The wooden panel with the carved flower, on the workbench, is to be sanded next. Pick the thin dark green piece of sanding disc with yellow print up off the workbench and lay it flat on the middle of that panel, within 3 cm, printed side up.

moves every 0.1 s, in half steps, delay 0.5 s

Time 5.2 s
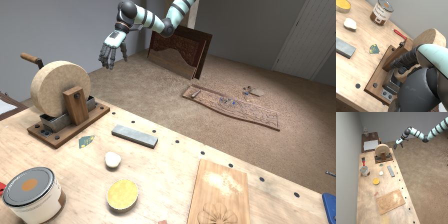C538 R450583442500600500456500410096t515488623i526605624m505606625r484606622l460602603e504554514

hold
Rm500498500
Rm500481499r501490501l500498501
Rm500456485r504458494l505476507
Rm500444462r505436467l511447495
Ri500499500m500457456r504447447l512439467
Rm500481468r501476456l508460453
Rm500495486r500496477l502488465
Ri500501500m500499494r500499493l499501484
Rm500500495r500500495l500501494
Rl500500496 B503504500
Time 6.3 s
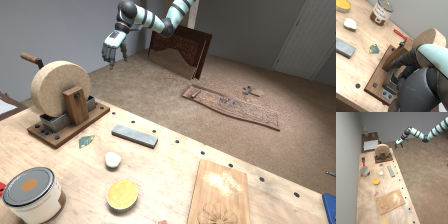C538 R450583442500600500456500410077t515488623i526605624m505553601r489551604l469562607e504554514

B510514500
B520526500
B527536500
B531540500
B530540500
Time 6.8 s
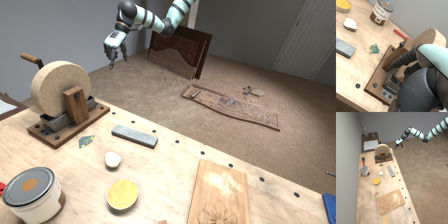C538 R450583442500600500456500410072t515488623i526605624m505543575r489539567l473538561e504554514

B525534501
B517524501
B508511500
hold
hold
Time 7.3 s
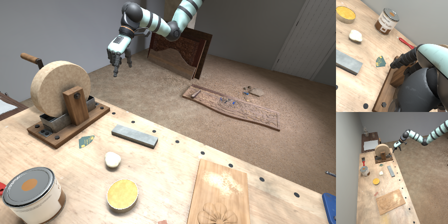C538 R460583422500600500456500410072t515488623i526605625m505544574r489540566l473537560e512554498

hold
hold
hold
R492492483496504498500t500503501i500497501
R485482463492510495500t500506501i499494501
